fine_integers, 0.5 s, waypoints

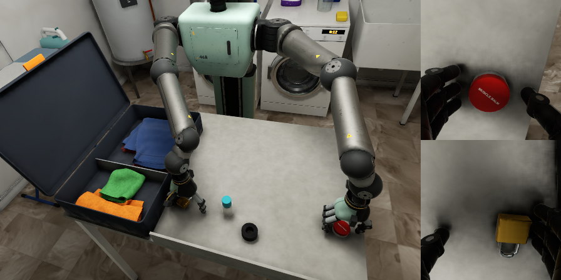R 660 39 22, 1 -1 -100, -16 -99 1, 103, tips 0 -61 145, 23 59 147, 0 59 147, -23 60 147. L 608 558 25, -1 0 -100, -1 100 0, 73, tips 0 46 145, 23 -45 147, 0 -45 147, -23 -45 147. Base. Camera 1099 368 853, -65 -30 -70, -32 94 -10
66022,3919,2180,31222,-2524,100,10270,0,-6130,14523,2303,5935,14698,0,5909,14701,-2303,5973,14710,60798,55758,2497,104,-31331,1,7345,0,4638,14509,2303,-4497,14665,0,-4478,14677,-2303,-4460,14664,0,0,0

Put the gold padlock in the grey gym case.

66022,3919,2180,31244,-2850,45,9040,0,-5530,14523,2303,5244,14691,0,5224,14695,-2303,5281,14704,60798,55758,2497,103,-31328,11,5788,0,3814,14510,2303,-3633,14665,0,-3612,14677,-2303,-3596,14664,-5,100,8
